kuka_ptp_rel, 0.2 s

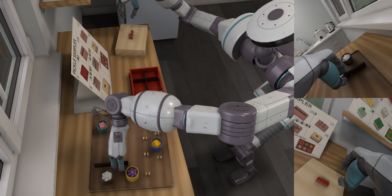R joints 37 68 45 116 58 -105 28, 541 -670 169, 6 -3 -100, 88 -48 7, 27, tips 22 34 153, 30 82 155, 6 82 154. L joints 146 14 -119 75 81 -98 125, 904 102 37, 3 9 -100, -34 -94 -9, 13, tips 21 -41 153, 30 -74 155, 5 -74 155. Torso joints 279. Base. Camera 1027 670 1102, -27 -59 -76, -91 41 0

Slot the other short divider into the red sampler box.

R: GRIP(27.9)
L: PTP_REL {A1 -0.30, A2 -0.05, A3 -0.02, A4 -0.06, A5 -0.17, A6 0.12, A7 0.13}
L: GRIP(4.0)
L: SET_thumb({thumb_x 0.1, thumb_y -2.3, thumb_z 0.0})
L: SET_index({index_x 0.0, index_y 4.5, index_z -0.9})
L: SET_middle({middle_x 0.0, middle_y 3.9, middle_z -0.9})
